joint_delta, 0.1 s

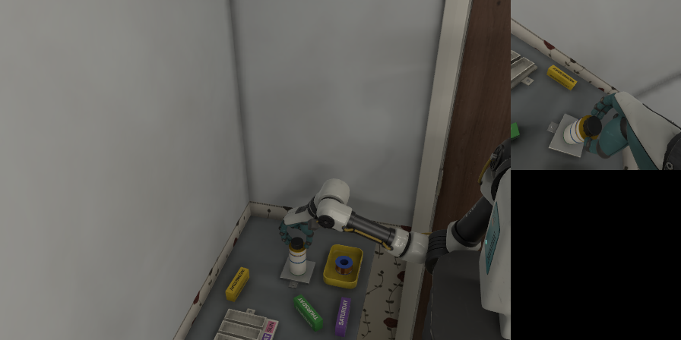R joints 13 8 99 1 -75 10, 509 -294 926, 0 -1 -100, 99 -17 0, 43, tips 15 18 124, 24 75 125, 6 76 125, -10 41 65, -21 39 59. Torso joints 453. Base. Camera 232 737 1932, 29 -77 -57, -95 -31 -7

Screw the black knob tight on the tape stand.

R516599491782484231499t500500500i500500500m500500500r500499501l500500501 B500500500
